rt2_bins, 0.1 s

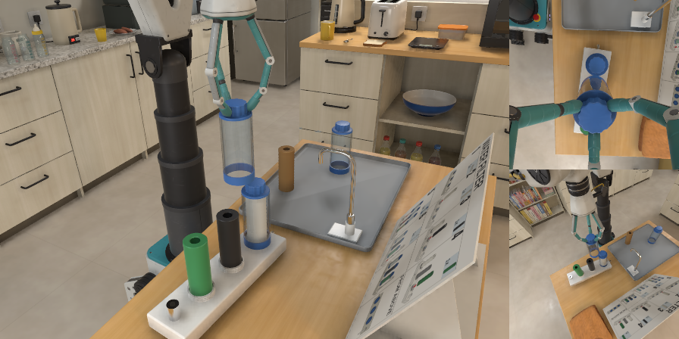R 453 -306 363, 0 1 -100, 91 -41 0, 34, tips 0 -22 199, 21 12 199, -20 12 199. Base. Camera 864 -853 609, -50 72 -48, 83 55 -3

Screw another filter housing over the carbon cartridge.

0 128 121 119 127 128 147 227 128 128 128 128 128 128 128 128 128 128 128 128
